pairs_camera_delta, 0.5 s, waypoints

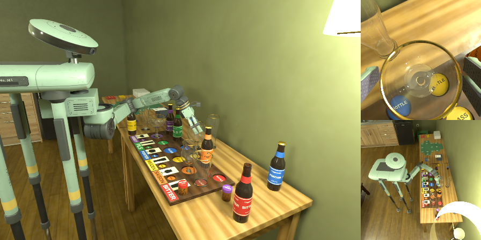R 106 49 1202, 52 82 24, -7 32 -94, 107. Base. Camera 602, 2 -95 -33

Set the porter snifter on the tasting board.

position x=-128 y=-6 z=+12 rotation rx=-0.1 ry=-0.1 rz=+0.5 grip=-12 | base forward=+0 left=+0 turn_left=+0.0
